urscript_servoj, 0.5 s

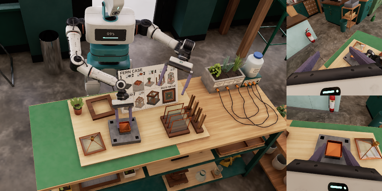R joints 81 -2 -99 66 -138 63 78, 652 74 94, 68 8 -73, 11 -99 0, 69. L joints 83 48 -37 77 -100 83 -8, 655 310 439, 68 -40 -61, -50 -87 0, 128. Torso joints 399. Base. Camera 1706 -90 1600, -65 15 -75, 11 99 11
servoj([1.4065, -0.0292, -1.7312, 1.1557, -2.4071, 1.0990, 1.3591]) # right
rq_move(117) # right
servoj([1.4521, 0.8433, -0.6497, 1.3479, -1.7537, 1.4490, -0.1394]) # left
rq_move(0) # left
set_torso([0.399])
set_base([0.000, 0.000, 0.0000])

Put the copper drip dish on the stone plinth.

servoj([1.3737, -0.0405, -1.7479, 1.1288, -2.4381, 1.0718, 1.3745]) # right
rq_move(129) # right
set_base([0.000, 0.000, 0.0002])
